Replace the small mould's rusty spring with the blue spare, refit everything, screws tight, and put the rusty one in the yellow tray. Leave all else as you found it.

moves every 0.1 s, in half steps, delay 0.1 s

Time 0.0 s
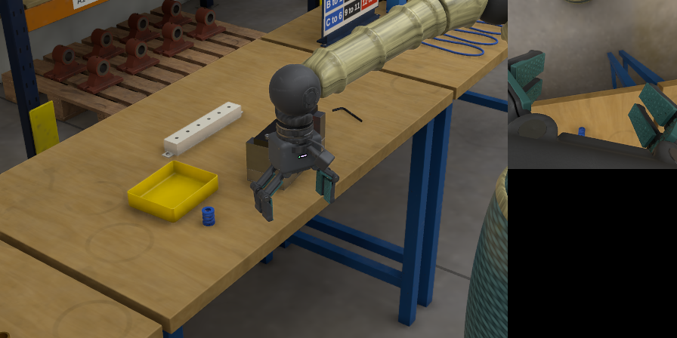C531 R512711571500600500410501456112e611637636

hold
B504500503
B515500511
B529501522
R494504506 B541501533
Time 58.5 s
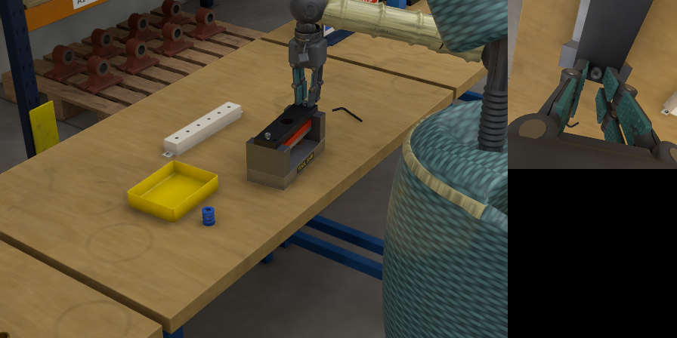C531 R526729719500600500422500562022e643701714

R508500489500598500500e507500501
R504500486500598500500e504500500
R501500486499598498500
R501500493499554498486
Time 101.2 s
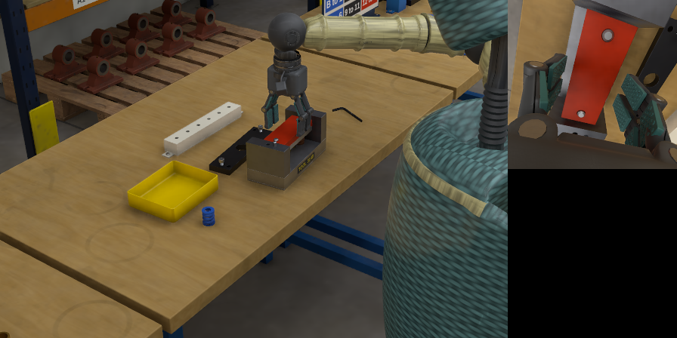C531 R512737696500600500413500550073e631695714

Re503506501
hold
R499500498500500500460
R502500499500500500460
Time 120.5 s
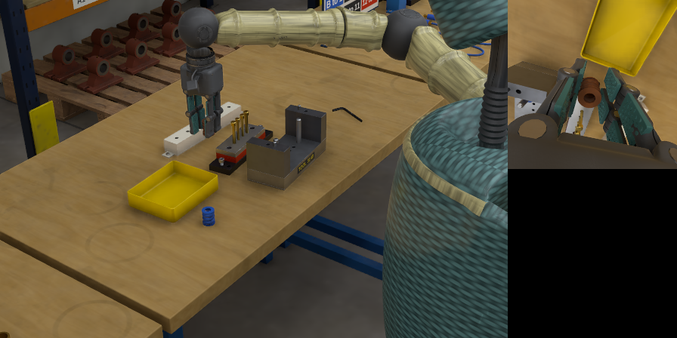C531 R460722670501600500413501549027e574684703

R417528450
R430550457
R455572473
R478586489
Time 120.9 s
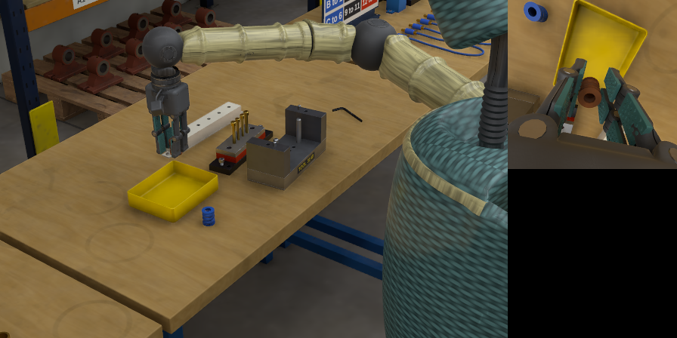C531 R445733660501600500413501549027e559688695

R495572498e502544503
R502548499
R502524499
hold
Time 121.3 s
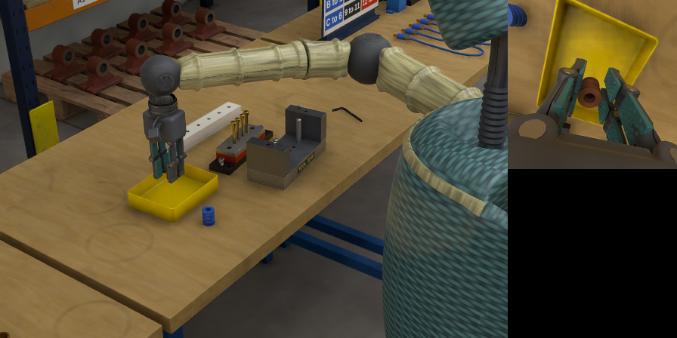C531 R444744660500600500413500549027e559695696

hold
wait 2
R500500500
R501504502
R502508503
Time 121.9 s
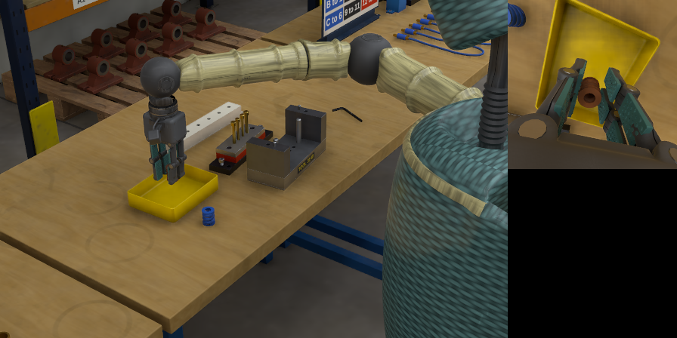C531 R444745660500600500413500549027e559695696

R501510502
R500510500
R500508500
R500508500
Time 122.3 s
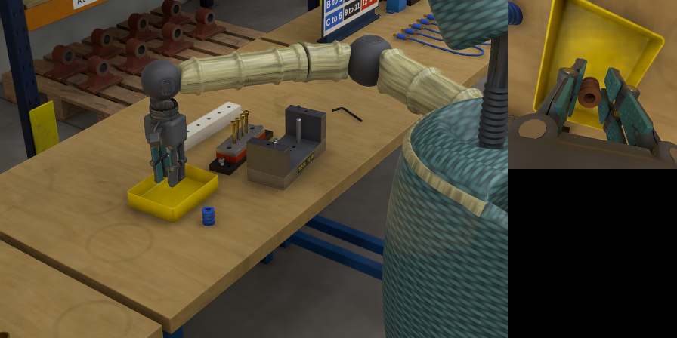C531 R445747661500600500413500549027e560696696

R500510500
R500510500
R500510500
R499510498
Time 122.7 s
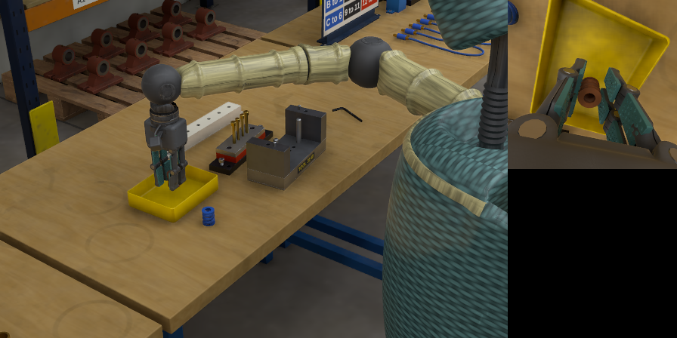C531 R445749661500600500413500549027e560697696

R499510498
R500510500
R500510500
R502510499
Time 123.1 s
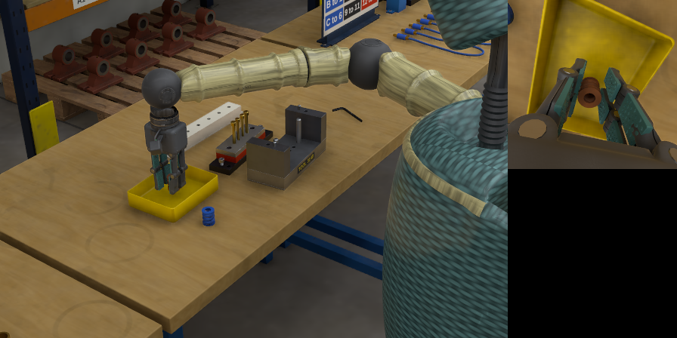C531 R444752661500600500413500549027e560698696

R502510499
R500510500
R500510500
R499510498
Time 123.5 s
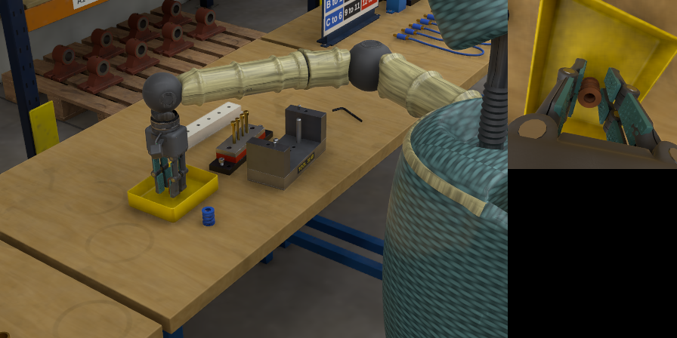C531 R445754661500600500413500549027e560699696

R500510500
R500498500
hold
hold
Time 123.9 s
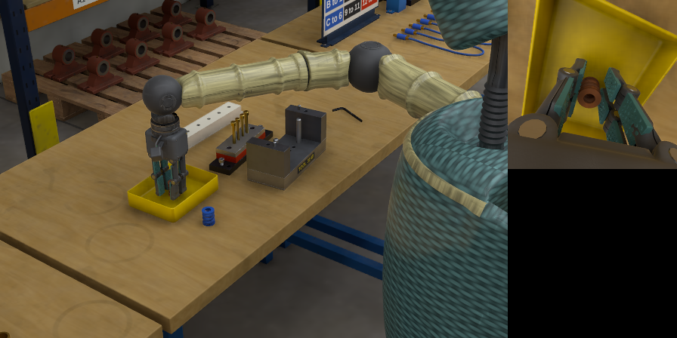C531 R444755661500600500413500549027e560699696

hold
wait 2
R500500500500500500519
R502502499
hold
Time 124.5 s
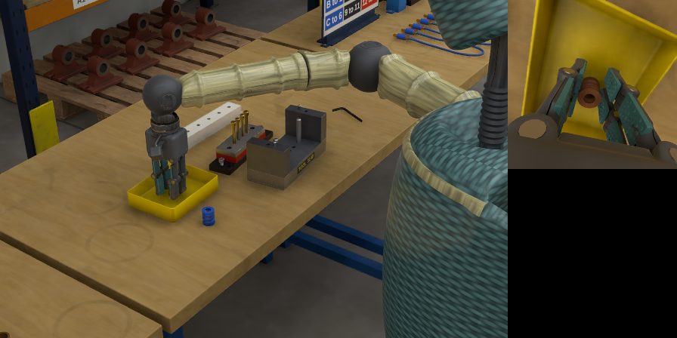C531 R445755661500600500413500549032e560699696

R499500498
hold
R500498500
R500484500
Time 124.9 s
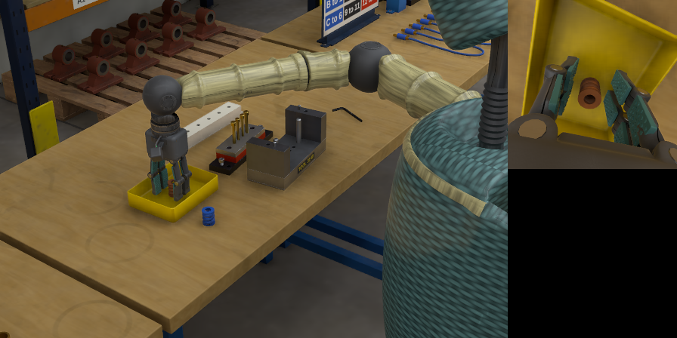C531 R444755661500600500413500549046e560699696

R502466499
R505442493
R512428484
R527436462
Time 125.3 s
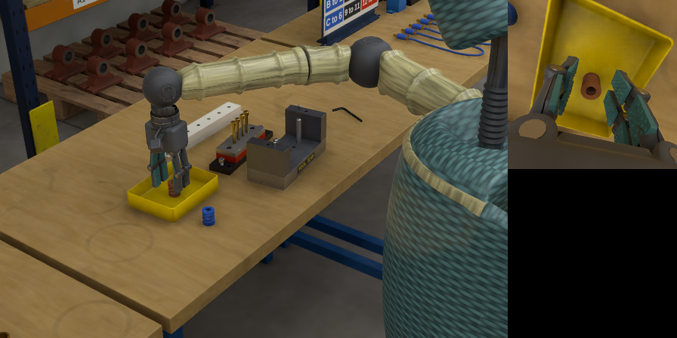C531 R445746660500600500413500549046e560693696

R545454441500500500504e519482510
R556476427e517494509
R557494422499500498504e517500509
R555500423e513498507
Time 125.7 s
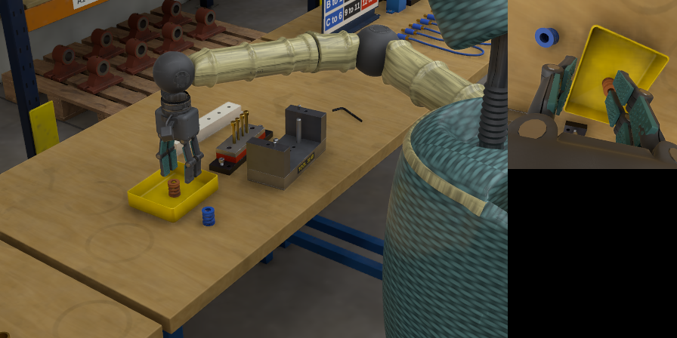C531 R454738649499600501413499549050e564690698

R550502430e510502506
R538508449
R520512470
R508512486
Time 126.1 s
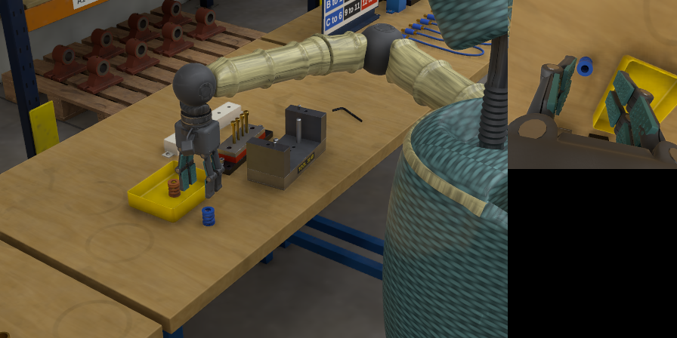C531 R465738634500600501413499549051e566691699

hold
hold
hold
R499510498500500500497
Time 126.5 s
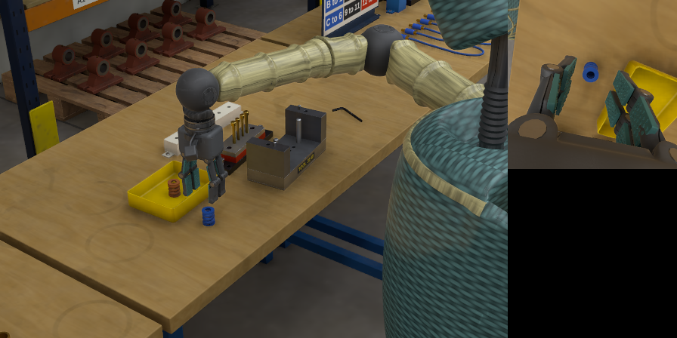C531 R466739633500600500413500549051e566691699

R499522498500500500493
R500534496
R500544496
R499550498
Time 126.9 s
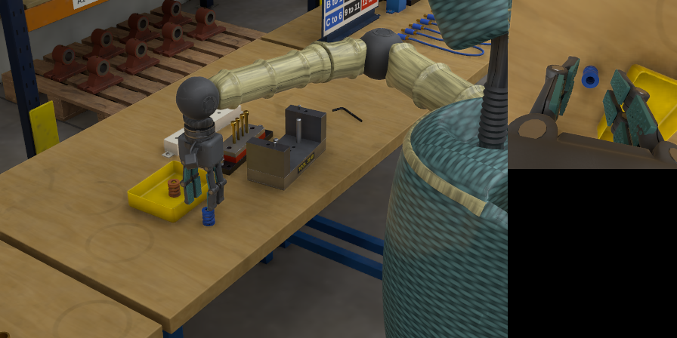C531 R466747632500600500413500549044e566694699

R499550498e501532502
R500540500
R500526500
R500512500
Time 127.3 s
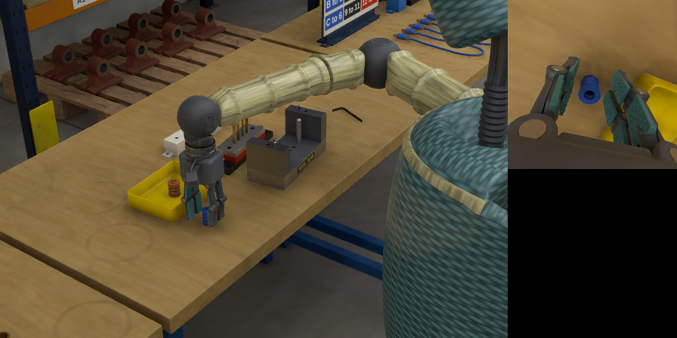C531 R466755632500600500413500549044e566699699

hold
hold
R501500497500500500478
hold
R500500500
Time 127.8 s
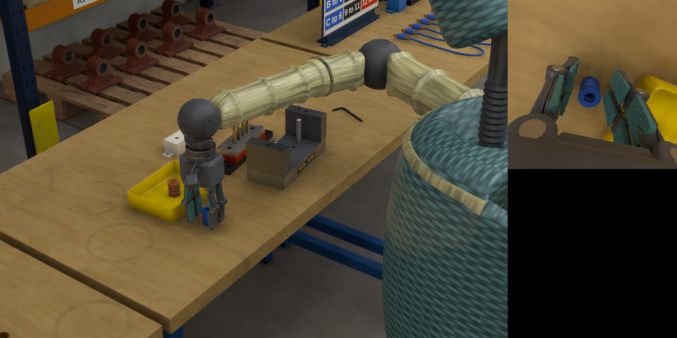C531 R466756632500600500413500549035e566700699

hold
hold
R500498500500500500494
hold
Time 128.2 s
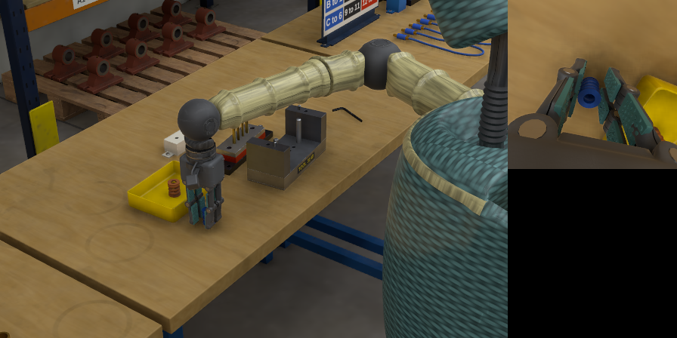C531 R466756632500600500413500549027e566700699

hold
hold
R499482498
R499460498
R500434500
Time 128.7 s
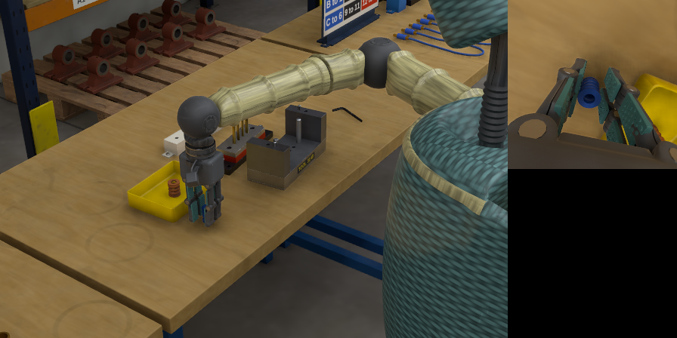C531 R465752632500600500413500549027e566697699

R502414499e502458499
R504400503e501454497
R509400511e510454501
R523412533
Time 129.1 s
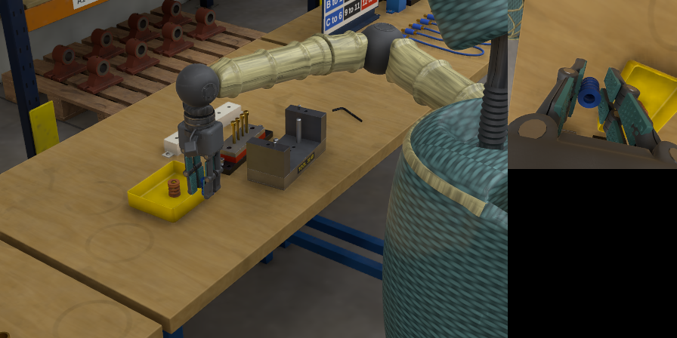C531 R466734633500600500413500549027e566690699

R540434555
R555460573
R559484581e580502533
R561498585e588512533
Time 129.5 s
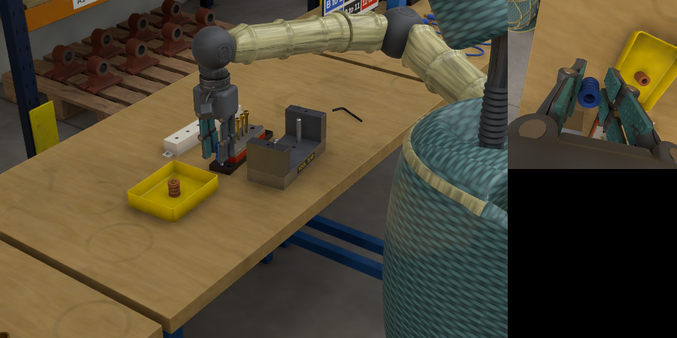C531 R477721648500600500413500549027e582683705

R561502585e587508529
R563500584e587506524
R563498584e585510521
R561498585e586510518
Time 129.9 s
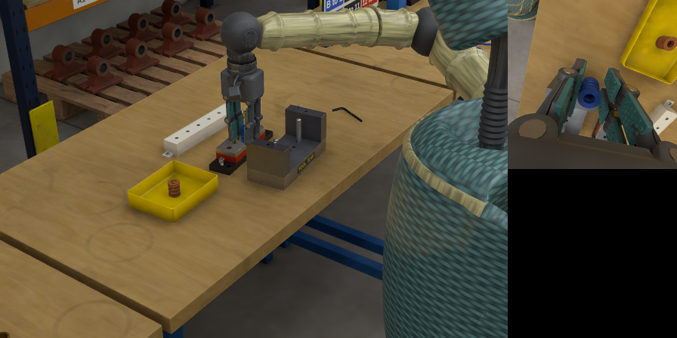C531 R491722667500600500413500549027e601685711

R561500585e581510514
R561500585e584502510
R560500583e587472504
R560498583
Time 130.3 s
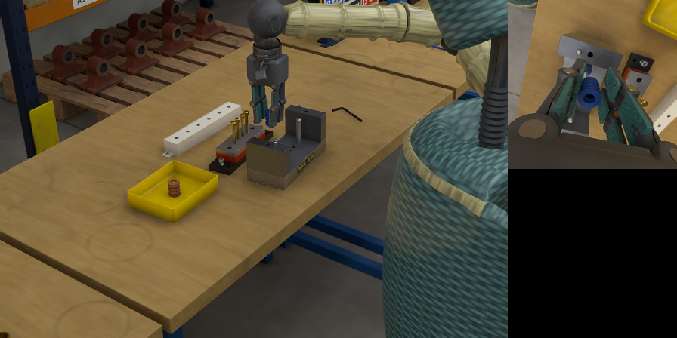C531 R505722686500600500413500549027e620684713

R562498582
R557510578
R550520568
R530528541
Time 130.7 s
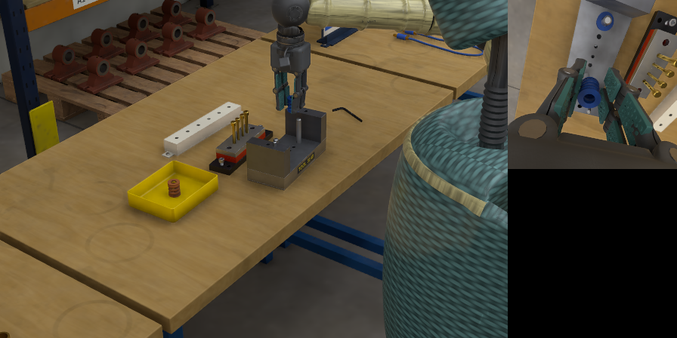C531 R517724703500600499413500549027e636685713

R510532513
R497522499e501516502
hold
hold
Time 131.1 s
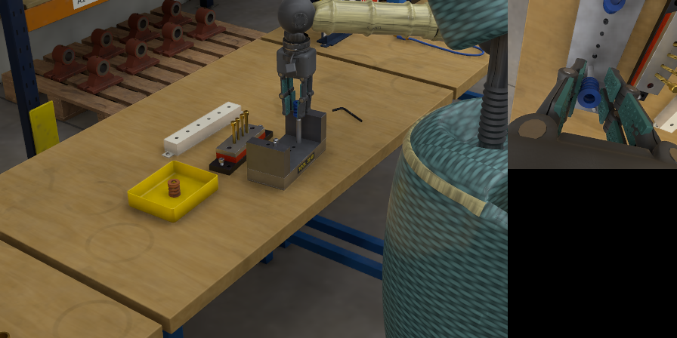C531 R518729705500600500413500549027e637687714

hold
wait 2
R499502498
R499506498
R498508497
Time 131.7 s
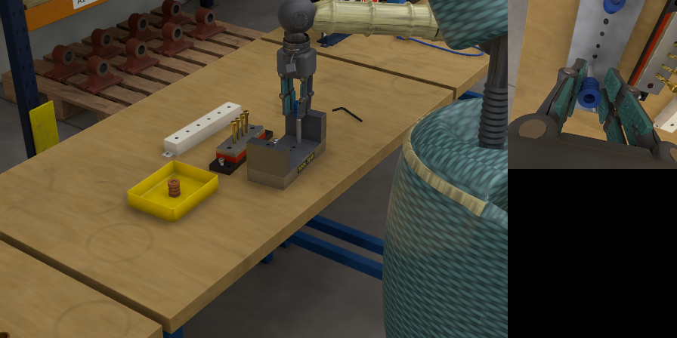C531 R518729705500600500413500549027e637688714

R499508498
R499510498
R499510498
R500510500
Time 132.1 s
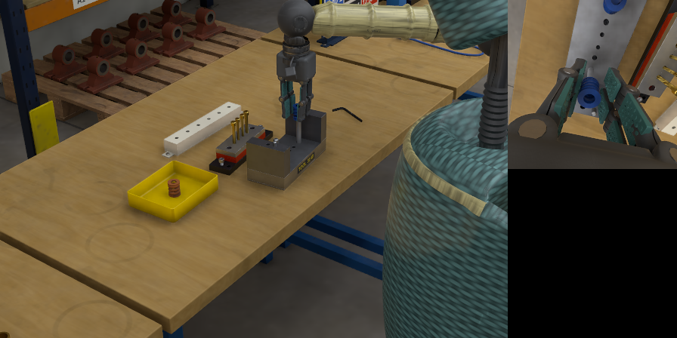C531 R518731705500600500413500549027e637688714

R500508500
R499508498
R499510498
R499510498
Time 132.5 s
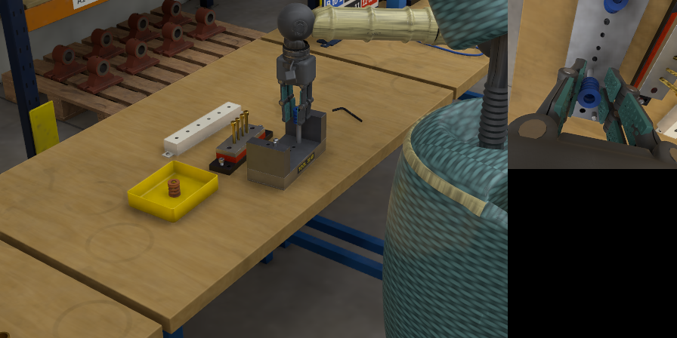C531 R518734705500600500413500549027e637689714

R500508500
R500508500
R499510498
R499510498
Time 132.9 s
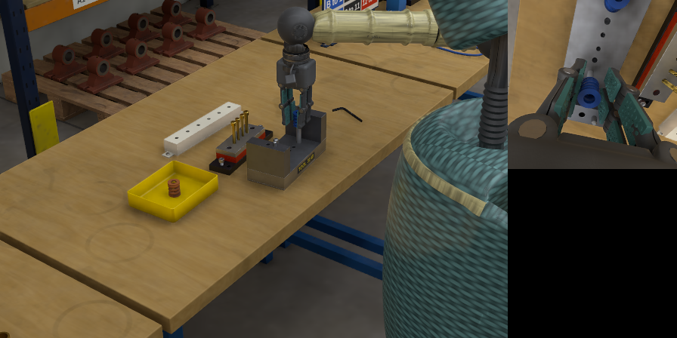C531 R518736705500600500413500549027e638690714

R501510497
R502510499
R500510500
R499510498
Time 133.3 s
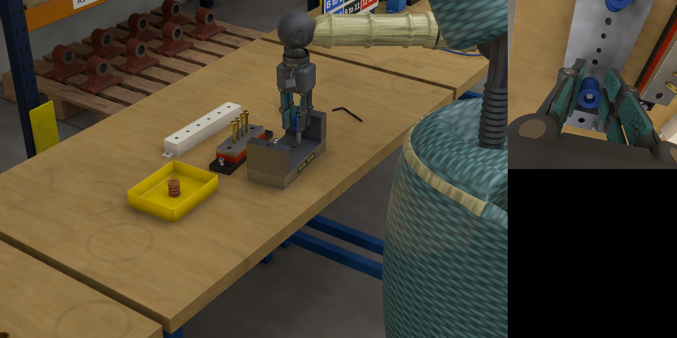C531 R518738705500600500413500549027e638691714

R499508498
R500508500
R500510500
R500510500
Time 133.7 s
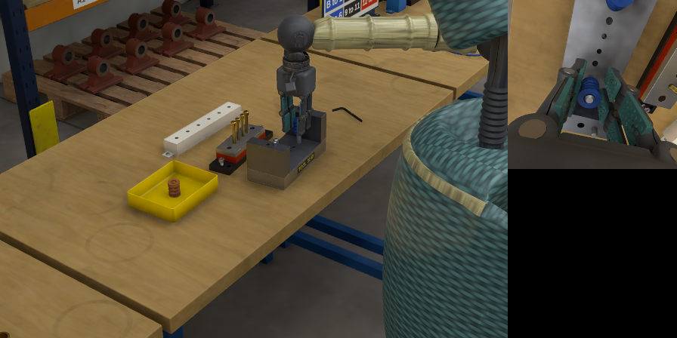C531 R518741705500600500413500549027e638692714

R499508498
R499508498
R499510498
R500510500
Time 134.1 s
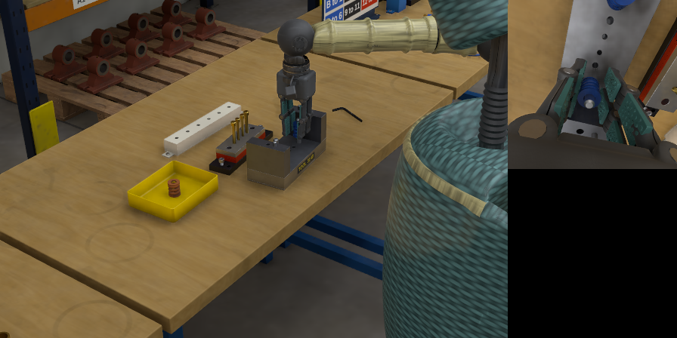C531 R518743705500600500413500549027e638692714

R500510500
R500508500e503514501
R499508498e503514501
R499510498e500504500
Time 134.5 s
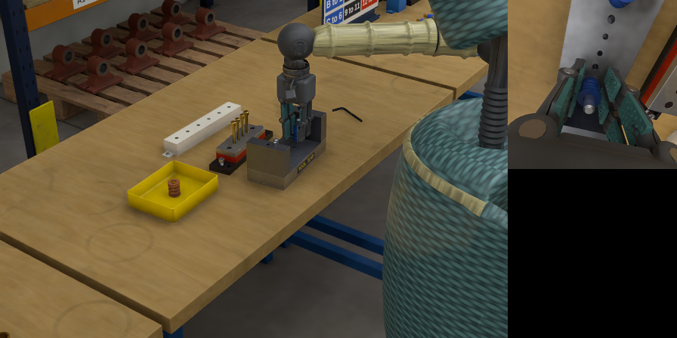C531 R518745705500600500413500549027e638695714

R499510498
R499508498
R500508500
R500510500
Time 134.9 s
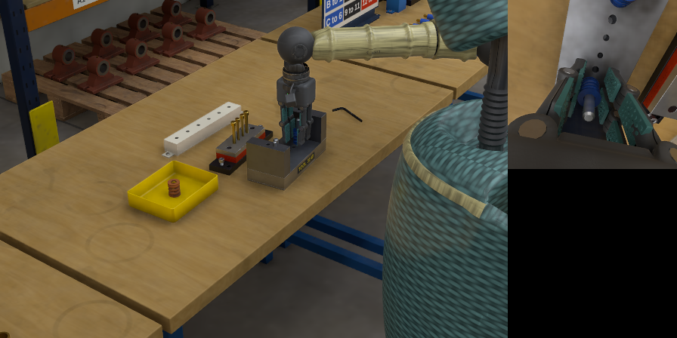C531 R518747705500600500413500549027e638695714

R500514500
R500500500
hold
hold
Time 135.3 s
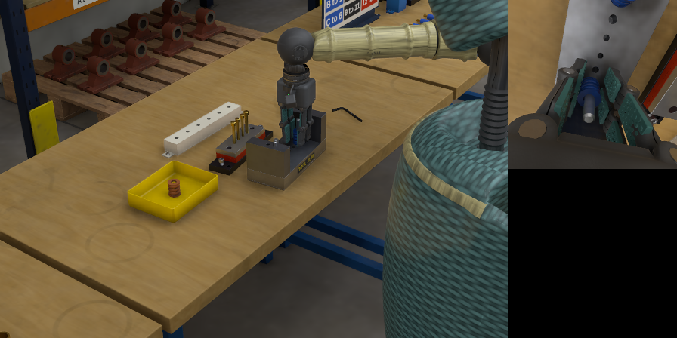C531 R518748705500600500413500549027e638695714

hold
hold
hold
R499500498500500500517
R499502498
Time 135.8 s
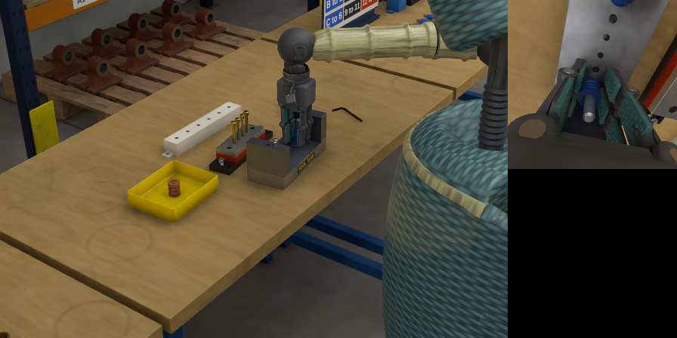C531 R518748705500600500413500549027e638695714

hold
hold
hold
R500496500
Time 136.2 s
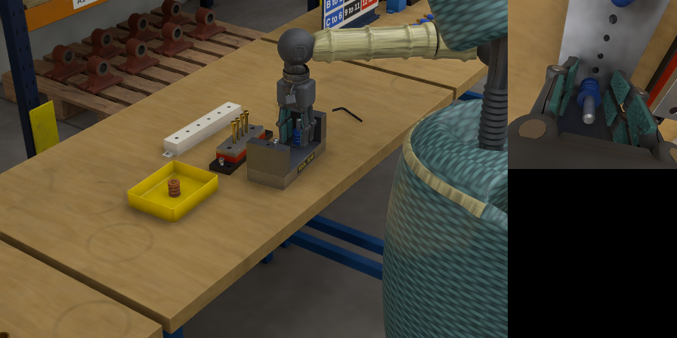C531 R518748705500600500413500549044e638695714

R500484500
R500468500
R499446498
R496428497500500500504
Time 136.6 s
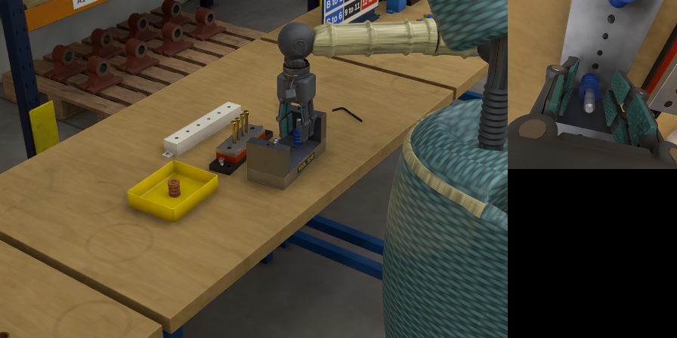C531 R518741705500600500413500549044e638692714

R480420502e477468499
R462426505500500500513e454474500
R435456511
R417484515500500500509
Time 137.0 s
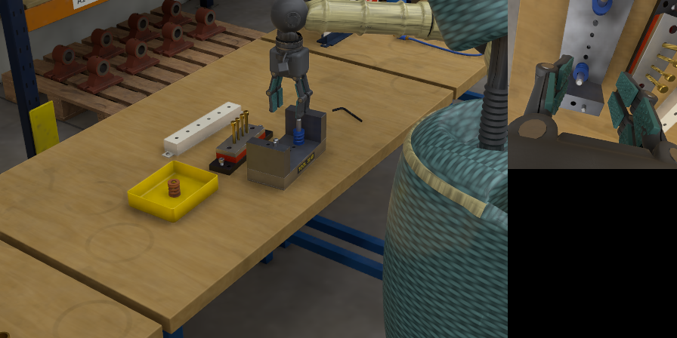C531 R510726707500600500413500549058e629686714

R406498516
R406502516502500499507
R415508516503498501500e415504492
R427514513
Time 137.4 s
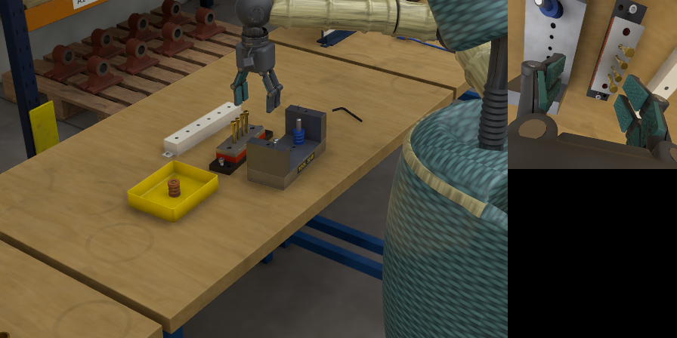C531 R490727710501600500413501549075e609684712

R455524509501500502500
R481530504
R496520500
R499506498
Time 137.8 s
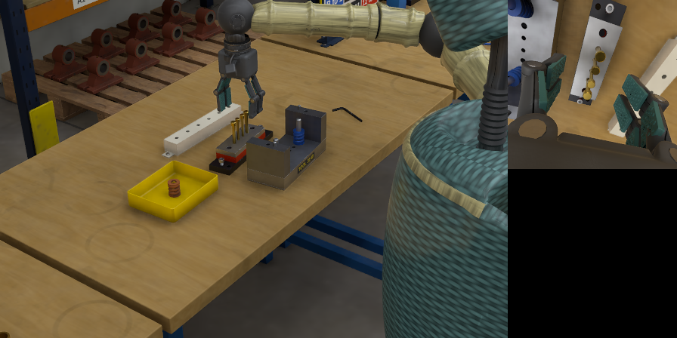C531 R484732712500600500413500549075e604687712

hold
hold
R500512500
R500528500
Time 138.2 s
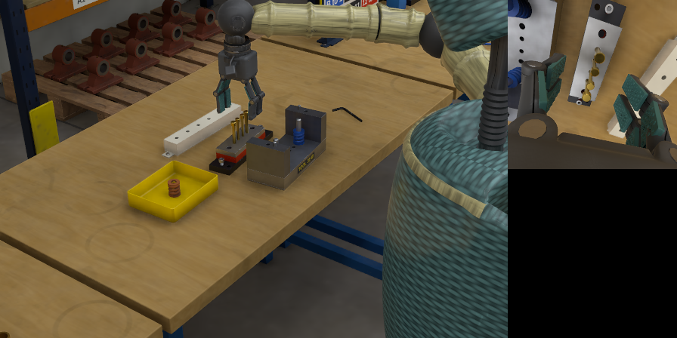C531 R484732711500600500413500549075e604687712

R500542500
R500550500
R499556498
R499554498
